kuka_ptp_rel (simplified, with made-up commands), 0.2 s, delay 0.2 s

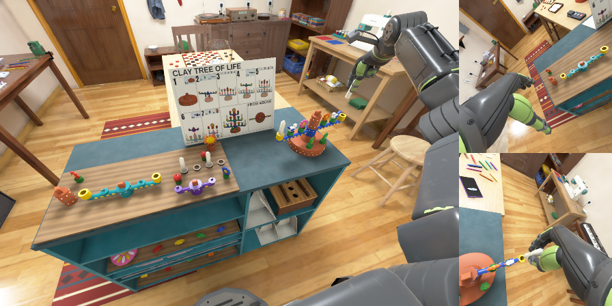R joints 99 59 -77 41 67 -72 17, 569 -642 238, 0 1 -100, 80 -60 -1, 7, tips 15 35 125, 24 56 125, 6 58 126, -10 43 56, -22 42 51. L joints 114 93 -83 122 87 -84 29, 377 398 265, 1 0 -100, -100 0 -1, 96, tips 15 12 123, 21 -106 124, 4 -106 125, -13 -107 122, -28 -104 102. Torso joints 345. Base. Camera 99 -25 536, 67 -21 -71, -30 -95 0

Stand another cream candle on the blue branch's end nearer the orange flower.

R: PTP_REL {A1 -3.48, A2 0.89, A3 0.58, A4 1.28, A5 0.46, A6 2.48, A7 1.26}
R: GRIP(0.0)
